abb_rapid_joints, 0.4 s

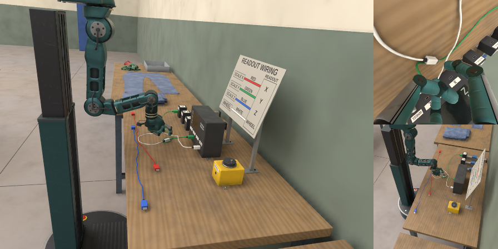R joints 6 -12 120 2 -107 -41, 389 36 51, 55 39 -73, 60 42 68, 39, tips 0 29 106, 24 14 153, -24 14 153. Torso joints 785. Base. Camera 173 -1224 620, 24 90 -37, 97 -22 9
MoveAbsJ [6.2,-11.6,120.2,1.8,-106.5,-40.9], vmax, fine, tool0;
g_MoveTo 39.4;
Set_thumb [0.0,29.4,106.0];
Set_index [23.6,13.6,152.7];
Set_middle [-23.7,13.7,152.8];
Set_torso [784.7];
Set_base [0.0,0.0,0.0];

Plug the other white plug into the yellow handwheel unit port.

MoveAbsJ [3.3,-10.4,113.3,-0.3,-102.5,-38.1], vmax, fine, tool0;
g_MoveTo 39.3;
Set_index [23.5,13.7,152.8];
Set_middle [-24.4,14.3,152.8];
Set_base [0.2,0.0,0.0];
